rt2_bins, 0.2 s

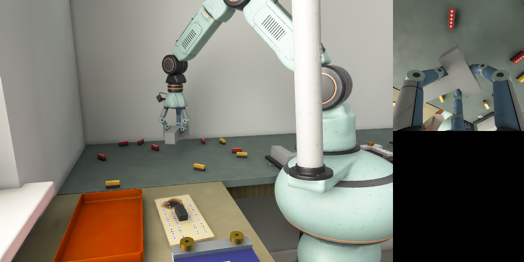R 505 85 107, 1 0 -100, -38 -92 0, 43, tips 0 -28 145, 28 16 146, -24 12 145. Base. Camera -327 775 381, 70 -67 -25, -70 -72 0

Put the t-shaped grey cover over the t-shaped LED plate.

0 105 97 129 128 129 133 205 128 128 128 128 128 128 128 128 128 128 128 128
